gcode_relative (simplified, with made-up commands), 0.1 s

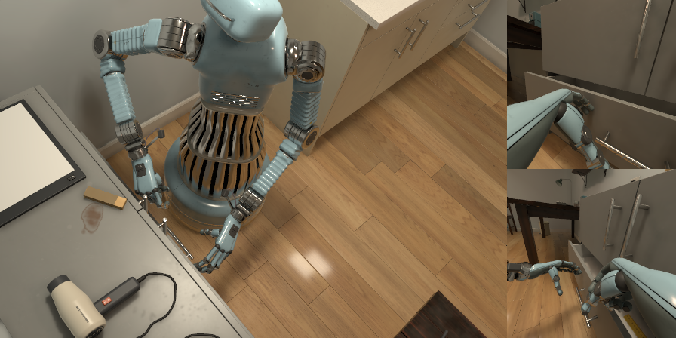R 353 -180 245, -16 51 -85, 98 18 -8, 11, tips 17 64 127, 16 114 127, 7 70 81, -9 63 72, -21 61 62. L 478 -43 125, 0 -72 -70, -100 6 -6, 108, tips 16 -23 126, 24 -154 128, 7 -155 127, -11 -156 122, -28 -156 103. Camera 1135 -75 1709, -53 10 -84, -5 99 16

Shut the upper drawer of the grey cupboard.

T1 G91 G1 X0.1 Y0.5 Z0.0 A0.0 B0.0 C0.0 S7.6
T2 G91 G1 X8.9 Y-8.5 Z0.2
